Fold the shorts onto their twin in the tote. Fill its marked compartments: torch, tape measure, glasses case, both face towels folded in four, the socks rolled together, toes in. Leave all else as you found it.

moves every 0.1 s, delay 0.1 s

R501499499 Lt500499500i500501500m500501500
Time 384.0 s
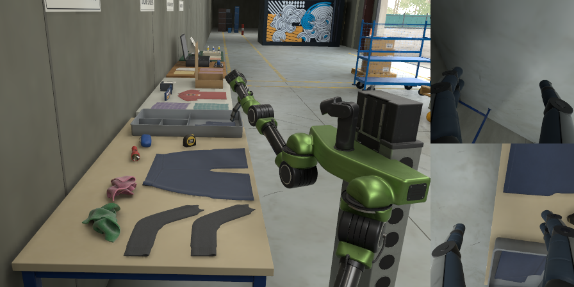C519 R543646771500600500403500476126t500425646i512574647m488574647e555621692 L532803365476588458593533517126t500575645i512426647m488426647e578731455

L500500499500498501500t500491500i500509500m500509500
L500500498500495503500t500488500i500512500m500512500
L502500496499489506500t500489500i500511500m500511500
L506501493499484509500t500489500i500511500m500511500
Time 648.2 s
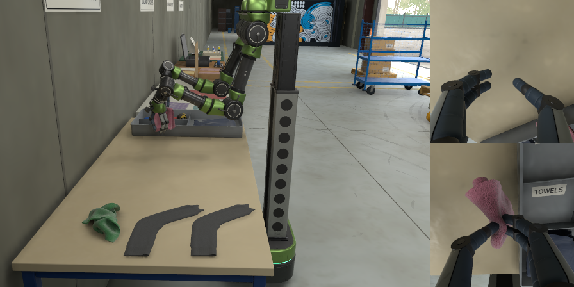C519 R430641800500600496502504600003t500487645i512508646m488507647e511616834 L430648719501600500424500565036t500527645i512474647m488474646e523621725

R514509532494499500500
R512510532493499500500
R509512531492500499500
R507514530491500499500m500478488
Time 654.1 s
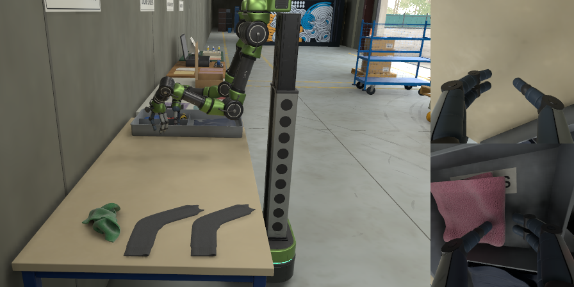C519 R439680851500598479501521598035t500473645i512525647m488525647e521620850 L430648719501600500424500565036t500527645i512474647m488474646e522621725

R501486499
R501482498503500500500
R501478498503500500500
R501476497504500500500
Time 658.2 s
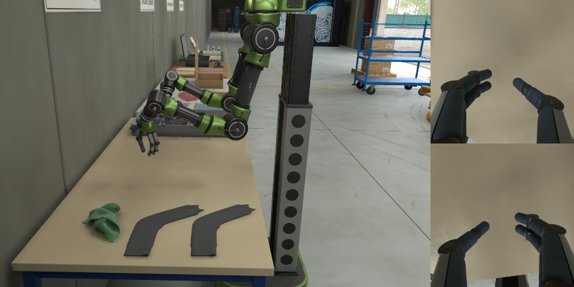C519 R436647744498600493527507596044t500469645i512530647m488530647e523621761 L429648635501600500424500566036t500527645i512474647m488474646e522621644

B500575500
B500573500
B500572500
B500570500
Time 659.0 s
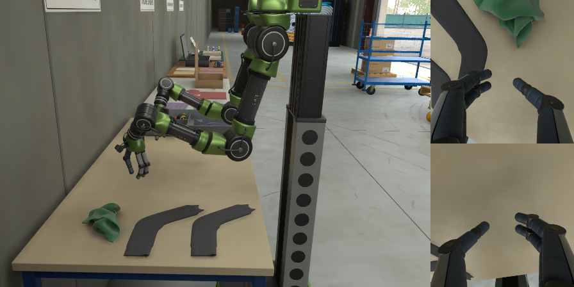C519 R435647685498600493527507596044t500469645i512530647m488530647e522621702 L428648576501600500424500566036t500527645i512474647m488474646e521621585

B500552499
B500548500
B500543500
B500538500
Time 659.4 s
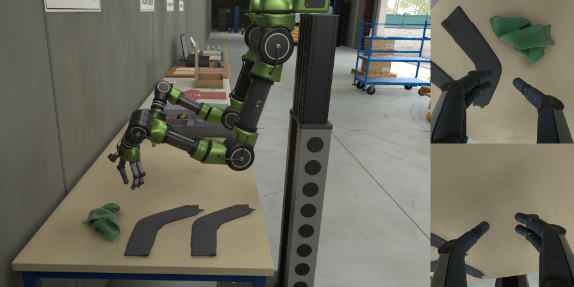C519 R435647664498600493527507596044t500469645i512530647m488530647e522621680 L428648555501600500424500566036t500527645i512474647m488474646e520621563

B500532500
B500526500
B500519500
B500513500
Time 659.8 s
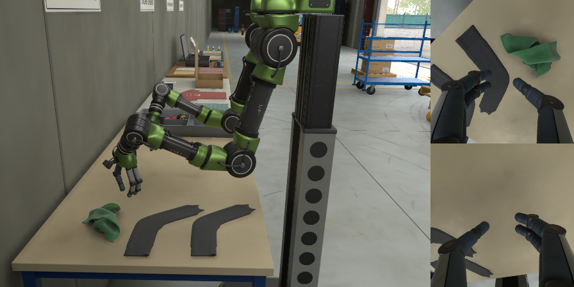C519 R434647651498600493527507596044t500469645i512530647m488530647e522621667 L427648542501600500425500566036t500527645i512474647m488474646e520621549

B500507500
hold
hold
hold
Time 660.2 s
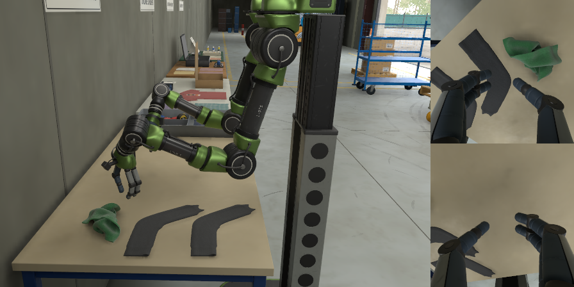C519 R434647649498600493527507596044t500469645i512530647m488530647e522621663 L427648540501600500425500566036t500527645i512474647m488474646e520621545

hold
hold
Rt500501500i500499500m500499500
R500501495500501500500t500505500i500495500m500495500
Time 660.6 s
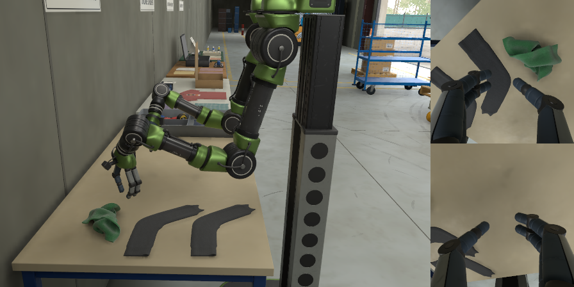C519 R434647649498600493527507596044t500469645i512530647m488530647e522621663 L427648540501600500425500566036t500527645i512474647m488474646e520621545

R498503490499503499500
R496506482498505499500t500505500i500495500m500495500
R494508475497507499500t500503499i500497499m500497499
R492511467497509498500t500510497i500492498m500492498
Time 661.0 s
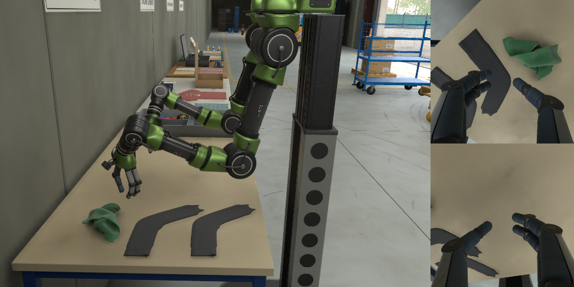C519 R433648646499600492531508595033t500474645i512525647m488525647e521621662 L427648540501600500425500566036t500527645i512474647m488474646e520621545

R491512461497511498500t500502500i500498500m500498500
R490514457496512498500t500506499i500495499m500495499
R489514455496512498500t500496502i500503501m500503501
R489515455495512498500
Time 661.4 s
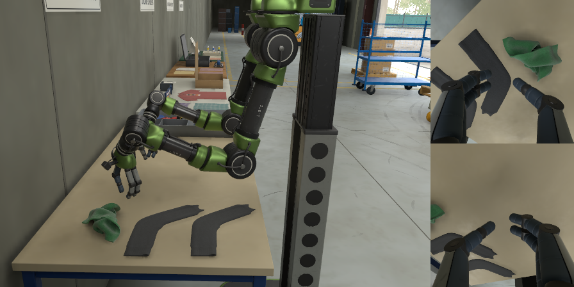C519 R429653633500599488542510590022t500480644i512520646m488520646e521621660 L427648540501600500425500566036t500527645i512474647m488474646e520621545

R489514455496512498500i500503501m500503501
R489515455495512498500
R489515455496512498500
R489515455495512498500
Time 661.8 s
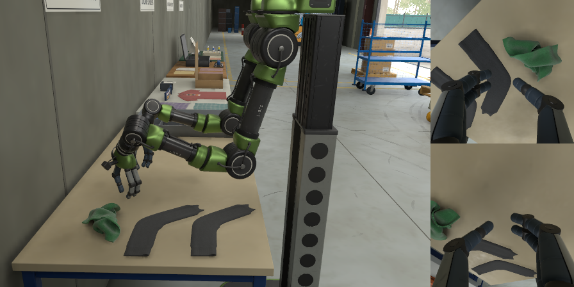C519 R425658618501599483554513583030t500476646i512523647m488523647e518620657 L427648540501600500425500566036t500527645i512474647m488474646e520621545

R490514455495513498500
R490514455495513498500
R489514455496512498500
R489515455496512498500
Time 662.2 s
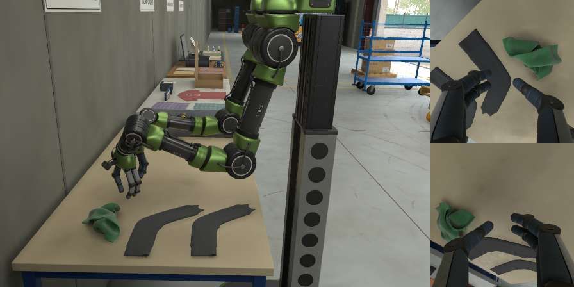C519 R420663604502598478566515574030t500476646i512523647m488523647e515618652 L427648540501600500425500566036t500527645i512474647m488474646e520621545

R489515456496512498500
R490514456495513498500
R490513456495512498500
R491513460496511498500
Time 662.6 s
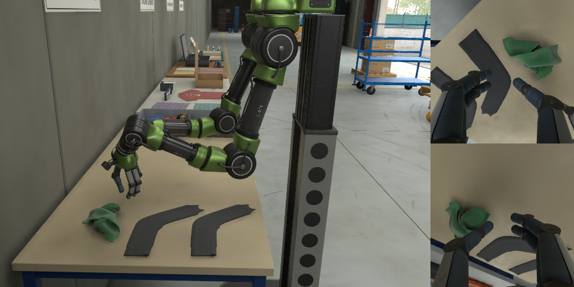C519 R416668589501596474576516563030t500476646i512523647m488523647e510616647 L427648540501600500425500566036t500527645i512474647m488474646e520621545

R492511465497509498500
R494508474498508499500
R496506481498506500500
R498503489
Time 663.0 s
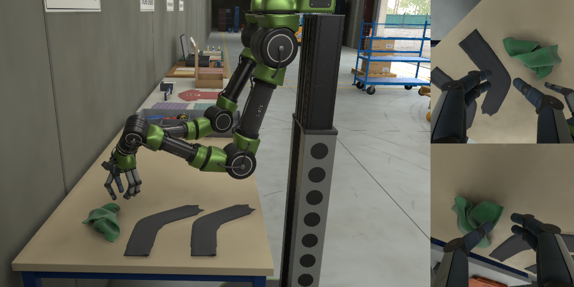C519 R412672578500596470582516554030t500476646i512523647m488523647e505612641 L427648540501600500425500566036t500527645i512474647m488474646e520621545

hold
hold
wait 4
R500499502
hold
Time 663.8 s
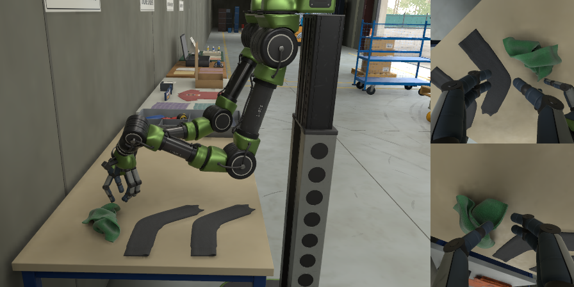C519 R411672576499595470584517552030t500476646i512523647m488523647e504612640 L427648540501600500425500566036t500527645i512474647m488474646e520621545

hold
R501498502
hold
hold
hold
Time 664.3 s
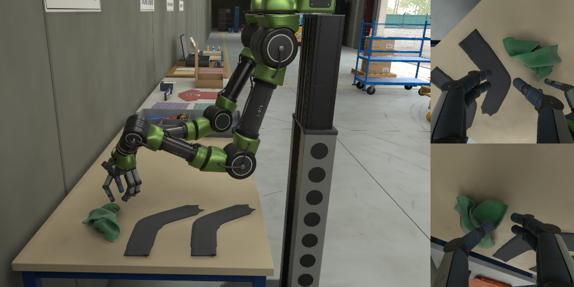C519 R411672576499595469584517552030t500476646i512523647m488523647e504612640 L427648540501600500425500566036t500527645i512474647m488474646e520621545

R502502501t500503500i500499500m500498500
R502505501t500508498i500494499m500494499
R502510501t500503499i500498499m500498499
R502513501t500508497i500493498m500494498
R502514501t500498501i500501501m500501501
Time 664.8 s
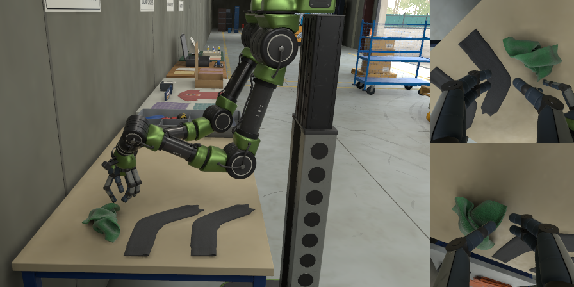C519 R412674576499595470584517552021t500481645i512519646m488519646e504612640 L427648540501600500425500566036t500527645i512474647m488474646e520621545

R502514500i500501501
R502512499
R502511497m500501500
R501509496t500499500
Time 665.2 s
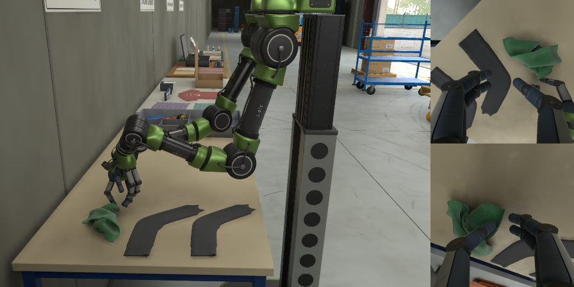C519 R412679576499595469584517552023t500480645i512519646m488520647e503611640 L427648540501600500425500566036t500527645i512474647m488474646e520621545

R501508495
R501507495
R501505496
hold
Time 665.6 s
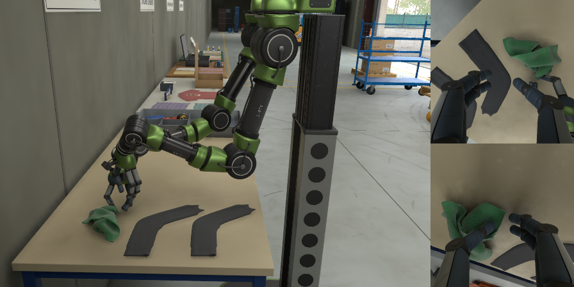C519 R412682574499595470584517552023t500479645i512519646m488520647e502610638 L427648540501600500425500566036t500527645i512474647m488474646e520621545

hold
hold
Rt500504500i500496500m500496500
Rm500495500
Rt500504500i500495500m500495500
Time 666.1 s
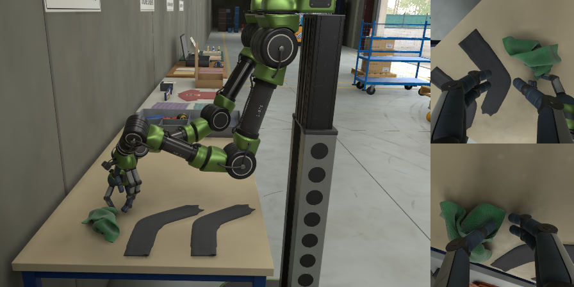C519 R412682574499595469584517552020t500481645i512518646m488518647e502610638 L427648540501600500425500566036t500527645i512474647m488474646e520621545

Rt500504500i500495500m500495500
Rt500504500i500495500m500495500
Rt500505500i500495500m500495500
Rt500505500i500495500m500495500
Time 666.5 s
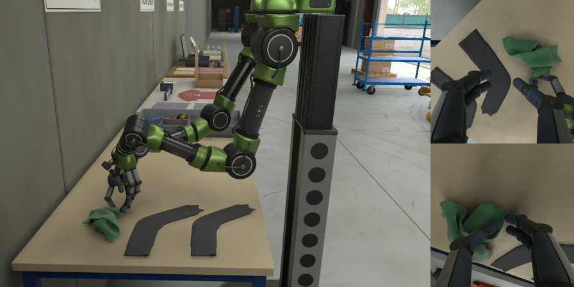C519 R412682574499595469584517552010t500485645i512512647m488512647e502610638 L427648540501600500425500566036t500527645i512474647m488474646e520621545

Rt500505500i500495500m500495500
Rt500505500i500495500m500495500
Rt500505500i500495500m500495500
Rt500505500i500495500m500495500
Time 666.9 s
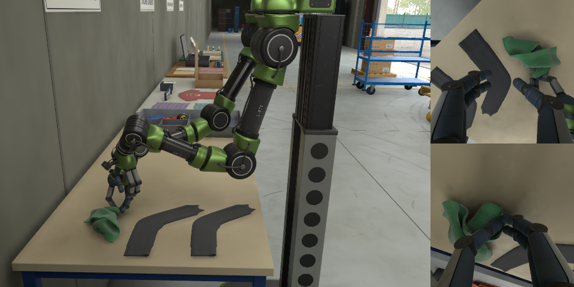C519 R412682574499595469584517552000t500491646i512507647m488507647e502610638 L427648540501600500425500566036t500527645i512474647m488474646e520621545

Rt500505500i500494500m500494500
Rt500506500
Rt500507497i500494498m500495498
Rt500519490i500485492m500485492
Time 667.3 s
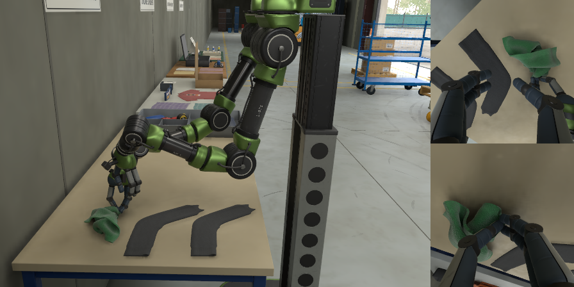C519 R412682574499595469584517552000t500494647i512504648m488503648e502610638 L427648540501600500425500566036t500527645i512474647m488474646e520621545

Rt500528482i500477487m500477487
R501499500t500528481i500476486m500476486
hold
Rt500524484
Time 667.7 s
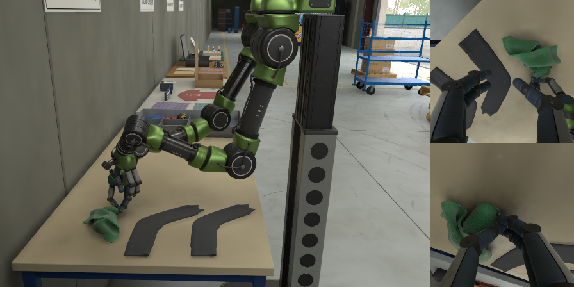C519 R412683574499595470584517552000t500501643i512499646m488498645e502610638 L427648540501600500425500566036t500527645i512474647m488474646e520621545

Rm500481488
hold
hold
hold
Rt500522485
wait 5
R502497502502499500500t500521486i500483489m500483490
R503494503505499501500t500507494i500496496m500496496
R504492504507498502500t500484501i500514500m500514500
R504491505508498502500t500472503i500527502m500527502
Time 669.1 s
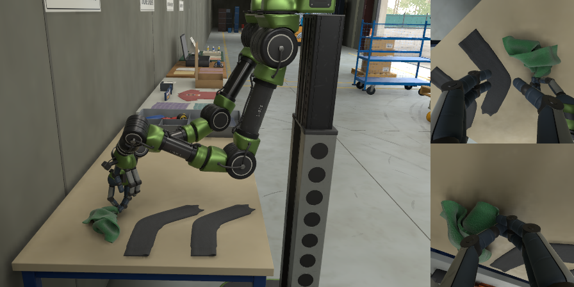C519 R412682574500596471583516553000t500501643i512499645m488498645e502610638 L427648540501600500425500566036t500527645i512474647m488474646e520621545

R504491505508498502500m500525502
R504491505508498502500t500481503i500519502m500519502
R504492505508498502500
R504492504508498502500t500497500m500504500
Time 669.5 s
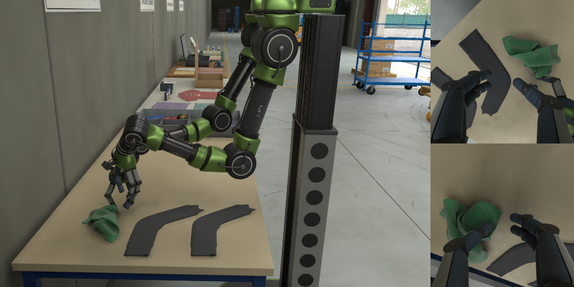C519 R413679575498598480582513556031t500475646i512523647m488523646e503611637 L427648540501600500425500566036t500527645i512474647m488474646e520621545

R503494503506499501500
hold
hold
hold
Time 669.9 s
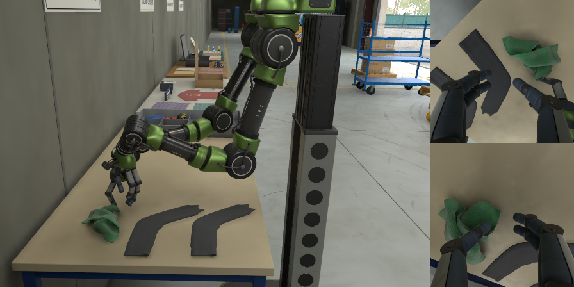C519 R414678576497599487581510558038t500472646i512527647m488527646e504611636 L427648540501600500425500566036t500527645i512474647m488474646e520621545

hold
R500500503501499500500
R499502505502498501500
R497506507505496501500
R495509508506494501500
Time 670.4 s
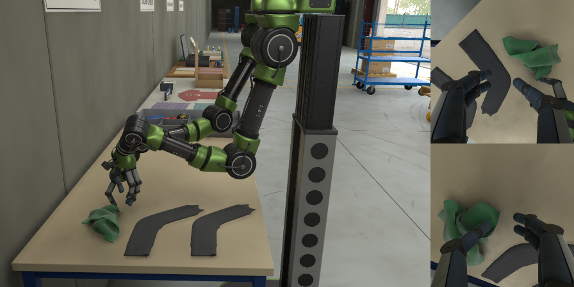C519 R414678577497599489580509559038t500472646i512527647m488527646e504610636 L427648540501600500425500566036t500527645i512474647m488474646e520621545

R494510505507494501500
R494510502506494501500
R496509498
R497507496
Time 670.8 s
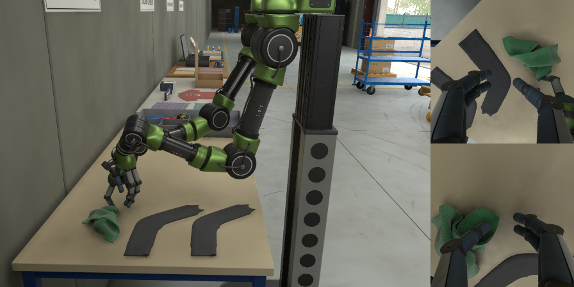C519 R411682579497600496576505565038t500472646i512527647m488527646e500608635 L427648540501600500425500566036t500527645i512474647m488474646e520621545

R499506496
R500506498
R501506500
R501507501
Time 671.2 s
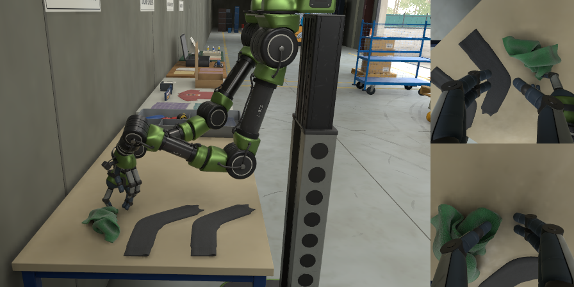C519 R410683577497600497575505566037t500473645i512527647m488527646e498606633 L427648540500600500425500566036t500527645i512474647m488474646e520621545

hold
Rt500497501
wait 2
R502505501501500500500t500500501i500496499m500497500
R501505500500500500500t500503501i500494500m500495500
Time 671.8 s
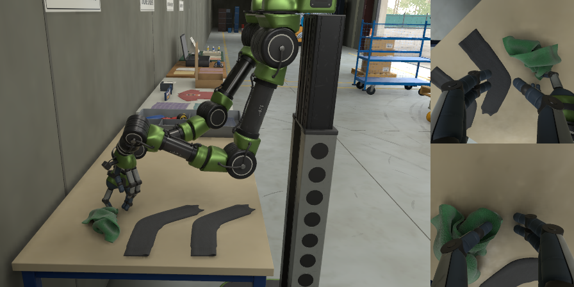C519 R410684577496600496575506566035t500474645i512527647m488527646e498606633 L428648540500600500425500566036t500527645i512474647m488474646e520621545

R500505500499500501500t500503501
R500504500499500501500t500503501i500495500m500495500
R500504500499500501500t500503501i500494500m500495500
R500504499499500501500t500503501i500494500m500495500
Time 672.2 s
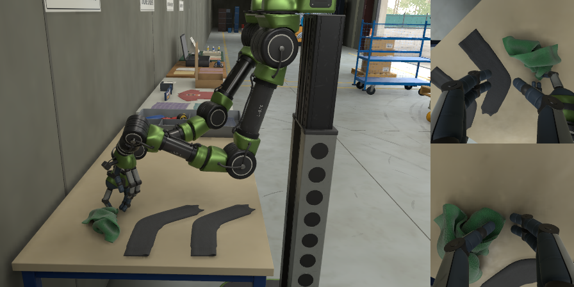C519 R409684576494600495575508566024t500480645i512521647m488521646e498606633 L427648540500600500425500566036t500527645i512474647m488474646e520621545

R500504499499500501500t500503501i500495500m500495500
R500504499498500501500t500503501i500494500m500495500
R500504499498500501500t500503501i500494500m500495500
R500504500498500502500t500503501i500494500m500495500
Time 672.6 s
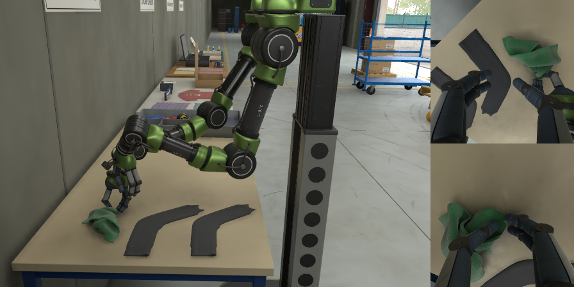C519 R408684575491599493575511566012t500485645i512514647m488515647e498606633 L427648540501600500425500566036t500527645i512474647m488474646e520621545

R500503499t500503501i500494500m500495500
R500503499499500502500t500503501i500494500m500495500
Rt500503501i500494500m500495500
Rt500503501i500494500m500495500
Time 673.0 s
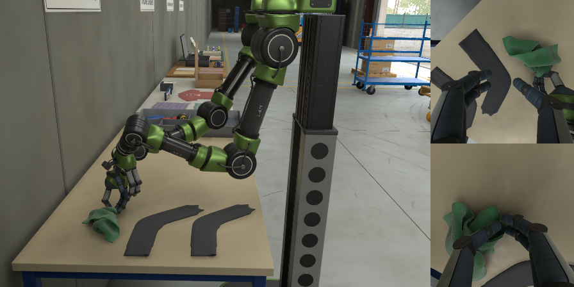C519 R407684574489599491574515565001t500491645i512507647m488510647e498606633 L427648540500600500425500566036t500527645i512474647m488474646e520621545

Rt500503501i500493499m500495500
Rt500499501i500494499m500494500
Rm500494499
Rt500502499i500495498m500498499
Rt500513494i500488494m500491495
Rt500523488i500480489m500483491
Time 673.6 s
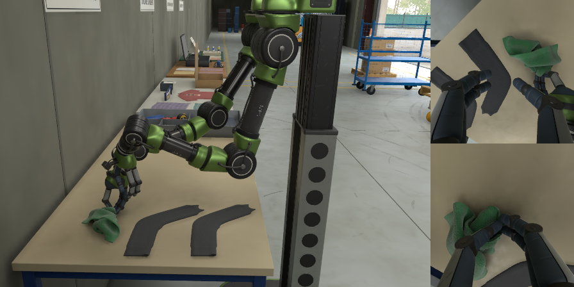C519 R407683574488599490574515565000t500491645i512504648m488505647e498606633 L428648540500600500425500566036t500527645i512474647m488474646e520621545

R502504502t500528482i500475485m500478487
hold
hold
Rt500521487m500483490
